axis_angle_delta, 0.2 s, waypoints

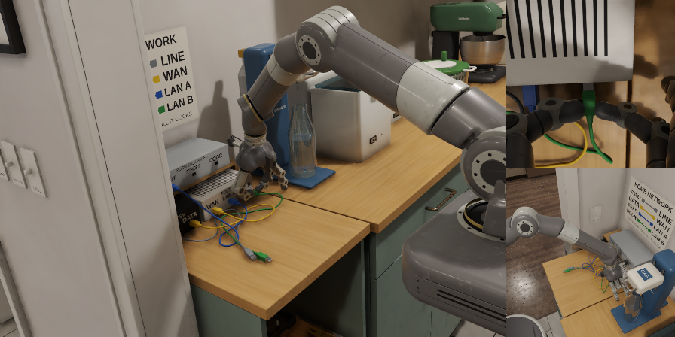R 794 -125 26, 21 -5 -98, -1 -100 5, 10, tips 0 -19 157, 30 95 177, 0 14 161, -30 94 176. Base. Camera -203 773 662, 68 -62 -38, -70 -71 -10

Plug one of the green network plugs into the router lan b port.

position: 0.7 0.1 0.0; rotation: -0.06 -0.97 -0.22 0.9; gripper: 0.0; thumb: 0.0 0.6 -0.3; index: 0.0 0.0 0.0; middle: 0.0 -0.8 -0.3; ring: 0.0 0.0 0.0
base: 0.0 0.0 0.0
